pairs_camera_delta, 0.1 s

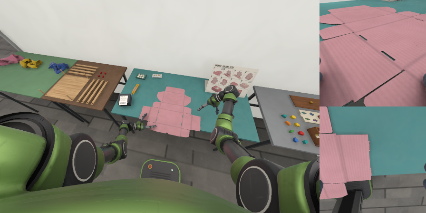R 404 37 892, -3 64 77, 98 15 -9, 126, tips 0 -75 146, 12 74 147, -12 74 147. L -92 132 1015, 72 -36 60, 63 70 -34, 126, tips 0 76 146, 12 -74 147, -12 -74 147. Base. Camera 1748, 0 -53 -85

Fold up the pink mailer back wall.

R: position x=-1 y=+6 z=+25 rotation rx=+6.4 ry=+3.6 rz=-1.7 thumb thumb_x=+0 thumb_y=+0 thumb_z=+0 | L: position x=+5 y=-18 z=-4 rotation rx=-2.6 ry=-1.7 rz=+1.1 thumb thumb_x=+0 thumb_y=-1 thumb_z=+0 middle middle_x=+0 middle_y=-1 middle_z=+0 | base forward=+0 left=+0 turn_left=+0.0
